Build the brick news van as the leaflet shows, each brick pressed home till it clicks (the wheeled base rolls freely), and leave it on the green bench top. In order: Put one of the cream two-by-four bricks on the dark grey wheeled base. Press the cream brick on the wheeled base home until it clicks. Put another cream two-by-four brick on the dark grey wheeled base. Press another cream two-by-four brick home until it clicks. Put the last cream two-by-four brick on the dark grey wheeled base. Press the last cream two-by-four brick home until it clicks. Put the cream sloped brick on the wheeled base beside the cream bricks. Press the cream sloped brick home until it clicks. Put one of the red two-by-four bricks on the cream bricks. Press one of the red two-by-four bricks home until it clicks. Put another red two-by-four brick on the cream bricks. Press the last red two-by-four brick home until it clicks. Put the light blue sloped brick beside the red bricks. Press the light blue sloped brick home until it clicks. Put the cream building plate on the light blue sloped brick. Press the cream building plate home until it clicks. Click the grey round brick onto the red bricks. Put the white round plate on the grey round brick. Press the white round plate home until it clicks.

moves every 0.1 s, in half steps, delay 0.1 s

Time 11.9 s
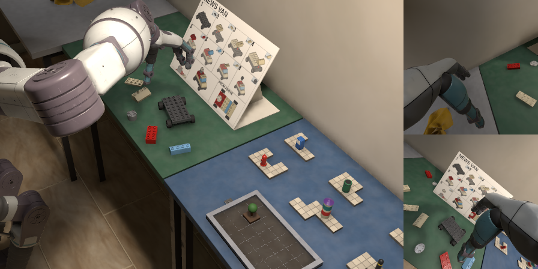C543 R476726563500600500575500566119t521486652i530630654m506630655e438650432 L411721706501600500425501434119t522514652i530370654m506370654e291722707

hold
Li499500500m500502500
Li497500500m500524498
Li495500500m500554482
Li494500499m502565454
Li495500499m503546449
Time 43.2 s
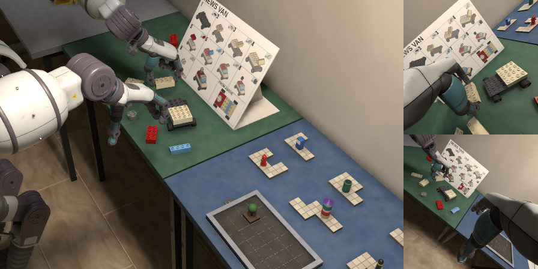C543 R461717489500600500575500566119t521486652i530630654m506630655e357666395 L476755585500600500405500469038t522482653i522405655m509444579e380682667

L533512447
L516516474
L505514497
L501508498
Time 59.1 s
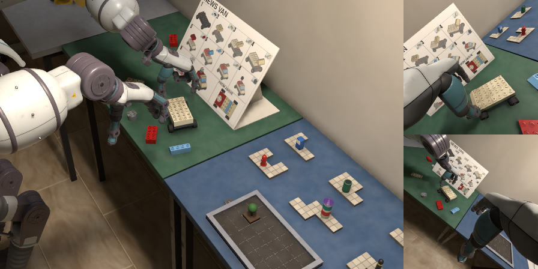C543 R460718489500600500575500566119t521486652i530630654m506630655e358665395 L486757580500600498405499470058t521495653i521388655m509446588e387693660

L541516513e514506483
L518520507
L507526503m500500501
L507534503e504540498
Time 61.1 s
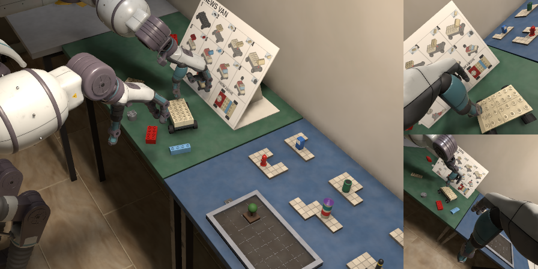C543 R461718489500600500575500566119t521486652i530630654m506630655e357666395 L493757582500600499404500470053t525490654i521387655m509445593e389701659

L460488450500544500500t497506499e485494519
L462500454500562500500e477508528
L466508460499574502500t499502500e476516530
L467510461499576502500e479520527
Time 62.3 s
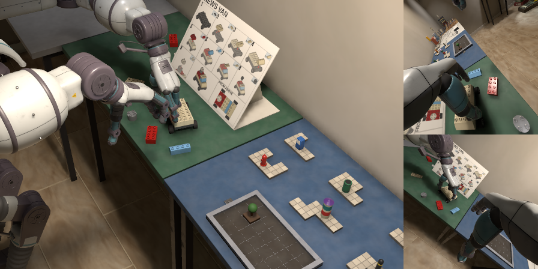C543 R461718489500600500575500566119t521486652i530630654m506630655e357666395 L472758556501600500457500590061t521497653i521387655m509445593e387714661

L467512455500570503500e532480457
L465514454500558503500e530474460
L470516463499536502500e520488472
L482522478499516502500e508508486
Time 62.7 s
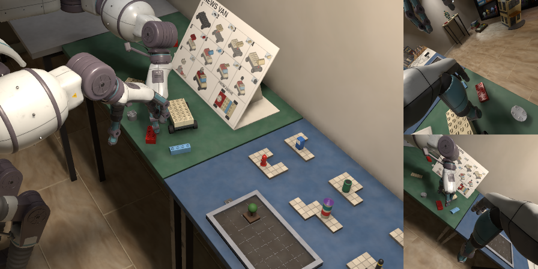C543 R461718489500600500575500566119t521486652i530630654m506630655e358665395 L465760547501600500501500600061t521497653i521387655m509445593e392710653

L493518492e504508495
hold
L500504500
hold
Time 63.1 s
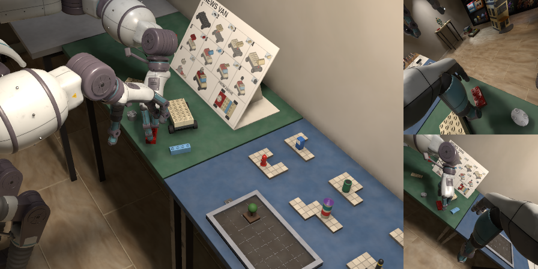C543 R461718489500600500575500566119t521486652i530630654m506630655e357666395 L464763545501600500504500600061t521497653i521387655m509445593e393711653

hold
hold
L494516501500498503500i500501500
L492534501t500497500i500504500
L493546499t500493500i500507500
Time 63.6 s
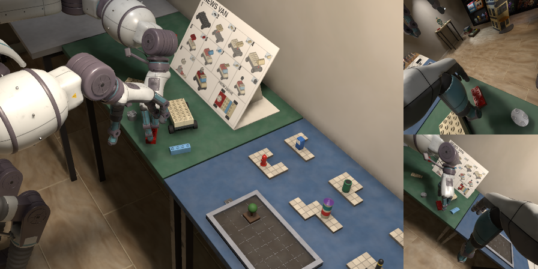C543 R461718489500600500575500566119t521486652i530630654m506630655e357666395 L463767545500600500504500600059t521497653i521388655m509445593e392714653

L497544500500498500500t500490500i500510500
L500532500t500489500i500511500
L500518500t500490500i500511500e499500502
Lt500490500i500505500e500494500
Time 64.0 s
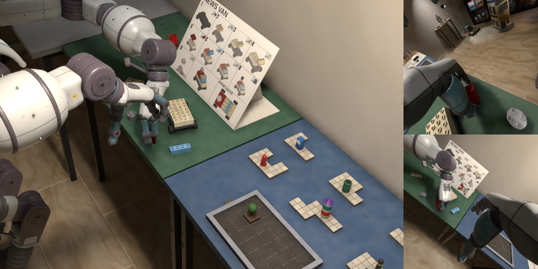C543 R461718489500600500575500566119t521486652i530630654m506630655e357666395 L462773545499600500503500600043t522486653i521400655m509445593e392717653

Lt500498500i501505500
Lt500498500i501506500
Lt501486498i503518498m500500496
Lt502474496i504528495
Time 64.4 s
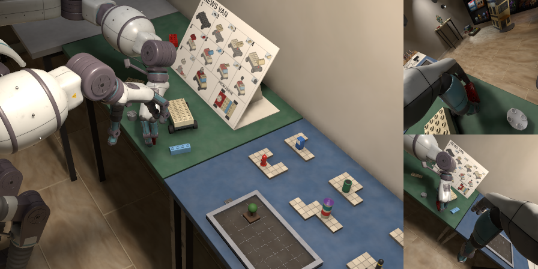C543 R461718489500600500575500566119t521486652i530630654m506630655e357666395 L462773545500600499503501600038t522482654i521403655m509445592e392717653

Lt502471495i504530494m500500496
L499500502t502471494i504531493m500500496
L500490500t502472495i504530494m500500496
L500474500500498500500t502474495i504528494m500500496
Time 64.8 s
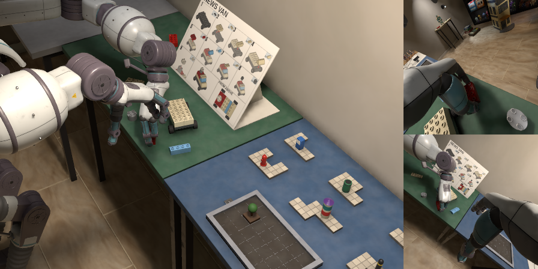C543 R461718489500600500575500566119t521486652i530630654m506630655e358666395 L462773545499600500503500600036t522481653i521404654m509445587e392717653

L501450498500486500500t502475496i504526495m500500496
L500438500500472500500t501477496i503525496m500500496e491450521
L502438501500452500500t501478496i503523496m500500496e484428533
L505448504500434500500t501479496m500499497
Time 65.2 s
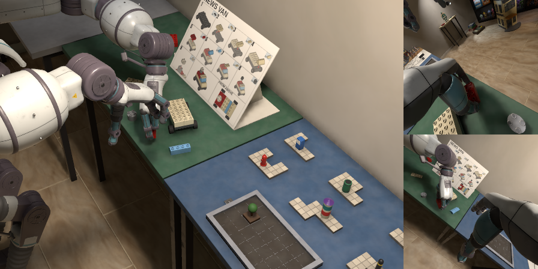C543 R461718489500600500575500566119t521486652i530630654m506630655e358666395 L462763545499600500489500599036t522481653i521404655m509445581e390707657

L509456505500426500500t501479497i503522497m500499498
L513456506500426497500t501480497
L521462509500426497500e485400506
L528466510500426497500t501481497i503521496e492404491
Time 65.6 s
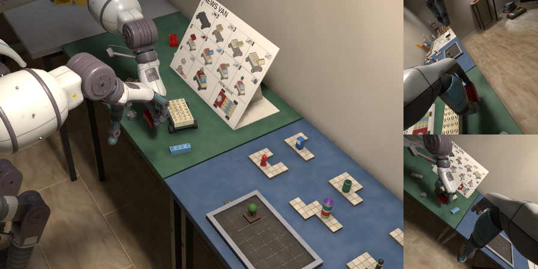C543 R461718489500600500575500566119t521486652i530630654m506630655e357666395 L464754546499600500442500582037t522482653i521404655m509444579e386688661

L536474513500424497500i503520497e500420477
L539480516500424497500
Re502500501 L540490517501424498500i502519497e518496474
L542496518501424498500e531548471
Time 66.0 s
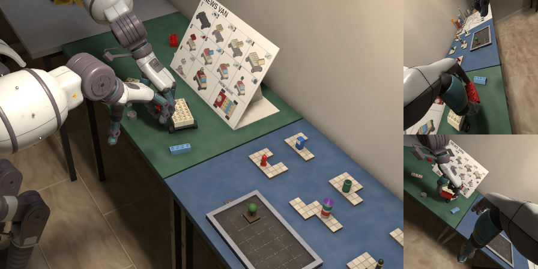C543 R461718489500600500575500566119t521486652i530630654m506630655e358666395 L472749549499600499406499535037t522482653i522404655m509444579e388677656

L543502517503424497500e536570468
L545502518503424497500e539558454
L545504518504432498500
L546508519503446500500
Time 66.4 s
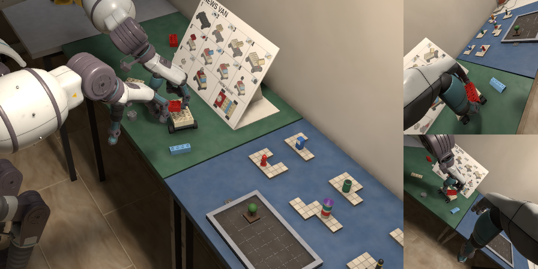C543 R461718489500600500575500566119t521486652i530630654m506630655e358665395 L480749553500600498401500490037t522482653i521404655m509444579e395688649

L537516514503468500500
L522522510503486500500
L508518506
L503508503
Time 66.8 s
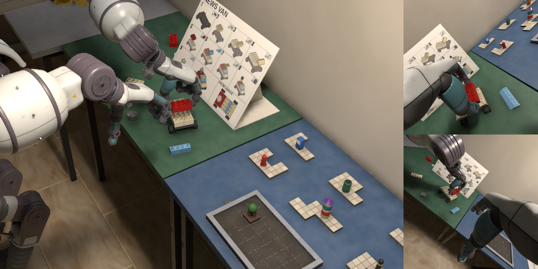C543 R461718489500600500575500566119t521486652i530630654m506630655e358665395 L487752555500600499405499470037t522482653i521404655m509444579e397690644

hold
hold
L500502500
hold
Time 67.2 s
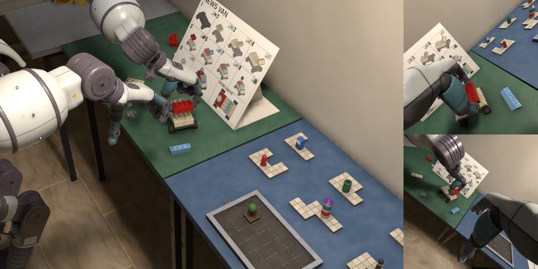C543 R461718489500600500575500566119t521486652i530630654m506630655e357665395 L487753555500600500405500470037t522482653i521404655m509444579e398690644

hold
hold
L500514497
L501526496497498500500
L501532496
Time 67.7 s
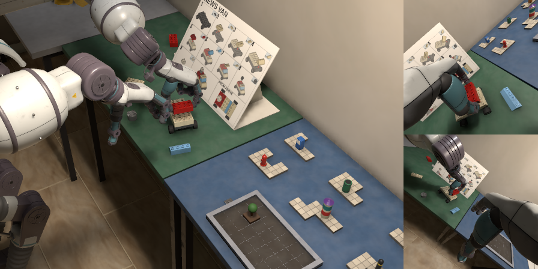C543 R461718489500600500575500566119t521486652i530630654m506630655e357665395 L487754555500600500405500470037t522482653i521404655m509444579e398692644

L501524498e502532501
L501518498e502536501
L500512500e500536503
L500508500
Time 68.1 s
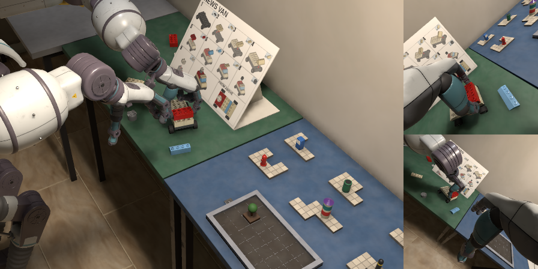C543 R461718489500600500575500566119t521486652i530630654m506630655e357666395 L487759554500600498405499469037t522482653i521404655m509444579e398699644

L500510500
L500512500
L500514500
hold
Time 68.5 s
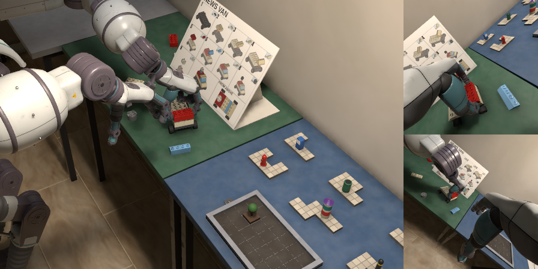C543 R460717489500600500575500566119t521486652i530630654m506630655e357666395 L487760554500600499405500469037t522482653i521404655m509444579e398700644

Lt502479497i503521496
hold
hold
Lt501477497i503523496
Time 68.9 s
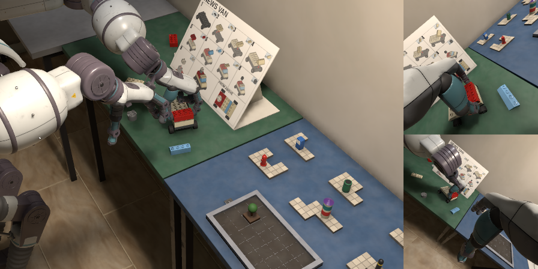C543 R460718489500600500575500566119t521486652i530630654m506630655e357666395 L487760554500600498405500469037t522482653i521404654m509444579e398700644

L500504500t501476496i503524496
L499496502500500500500
L499496502
L500496503497500500500
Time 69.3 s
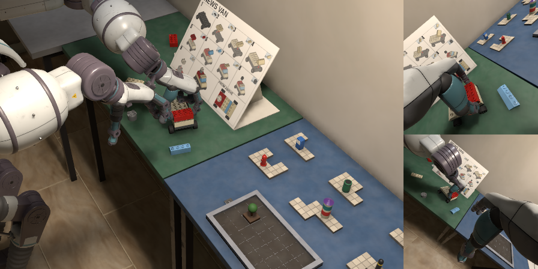C543 R461718489500600500575500566119t521486652i530630654m506630655e357666395 L487760555500600498405499469037t522482653i521404654m509444579e398700644

hold
L502502501
L500508500
L500510500t502477497i503523496
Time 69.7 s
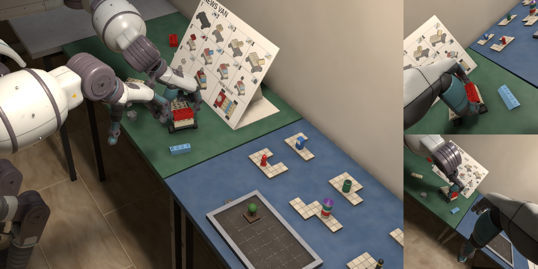C543 R461718489500600500575500566119t521486652i530630654m506630655e357666395 L487760555500600497405499469037t522482653i521404654m509444579e398701645

L498512499
L498514499
hold
L500514500
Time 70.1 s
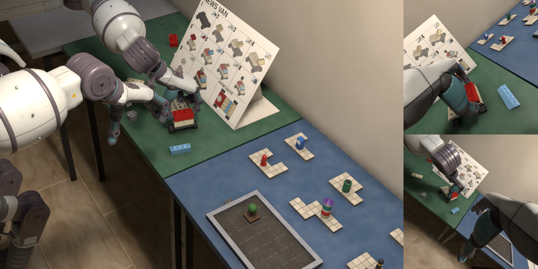C543 R460717489500600500575500566119t521486652i530630654m506630655e357666395 L487760555500600497405499469037t522482653i521404654m509444579e398702645

hold
hold
L500510500t501484498i502516498
L500506500t500496500i500505500
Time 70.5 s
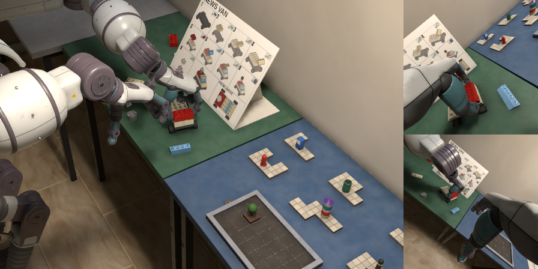C543 R460718489500600500575500566119t521486652i530630654m506630655e357666395 L487760555500600497405499469037t522482653i521404654m509444579e398702645

L500502500t500501500i500499500
L500500500
L500496500
L500490500t500501500i500499500e499488502
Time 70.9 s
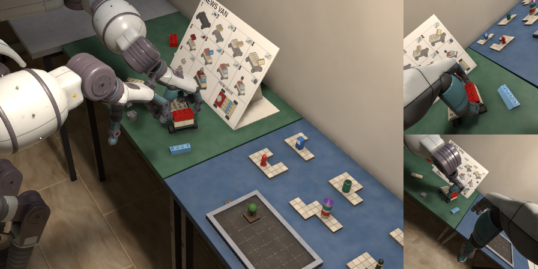C543 R461718489500600500575500566119t521486652i530630654m506630655e357666395 L487760555500600497405499469040t521484653i521402654m509444579e398702645

L500470500t500503500i500497500e499478502
L504454501t500507500i500493500m500501505e500472497
L527462508t500509500i500490500m500502509e502480494
L552480519503500500500t500510500i500489500m500502509e508488483
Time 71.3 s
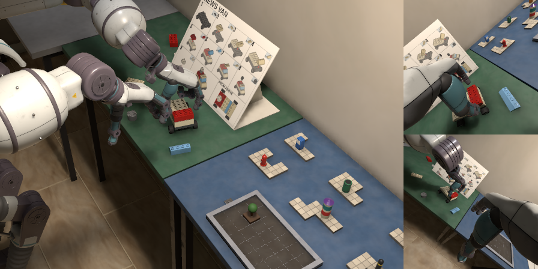C543 R461717489500600500575500566119t521486652i530630654m506630655e358665395 L489753555500600497405499469050t521490653i521395655m509446584e398697644

L564502526504500501500t500507500i500492500m500500507e511502480
L562506522504500498500m500499505e510498478
L540516514e507504485
L518518507501500498500e503510493
